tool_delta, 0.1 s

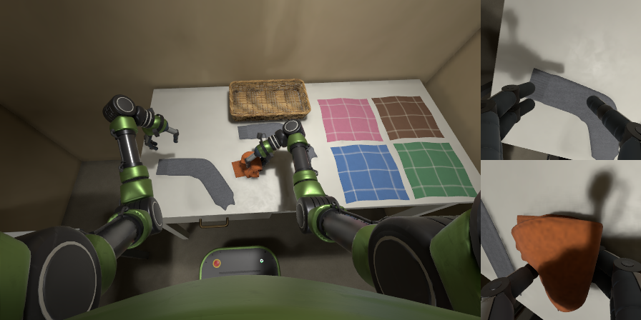R 55 838 418, -41 90 -16, 84 44 32, 28, tips 0 -22 145, 12 23 146, -12 23 146. L -308 737 469, 0 100 0, 95 0 30, 65, tips 0 42 146, 12 -40 147, -12 -40 147. Base. Head -3 62. Camera 1663, 0 88 47, 100 0 0

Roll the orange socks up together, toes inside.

R501497496489501502499t500501500i500500500m500499500 L500500500500500500501t500500500i500500500m500500500 B500500500
